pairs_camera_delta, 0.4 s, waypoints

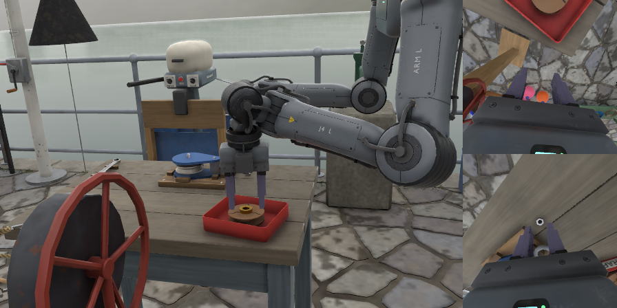R 50 10 1423, 6 95 31, 69 19 -70, 30. L 32 98 922, 6 95 31, 100 -4 -6, 50. Base. Camera 507, -6 -95 -30

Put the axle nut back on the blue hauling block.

R: position x=+3 y=+47 z=+16 rotation rx=-0.5 ry=+0.0 rz=+0.1 | base forward=+0 left=+0 turn_left=+0.0
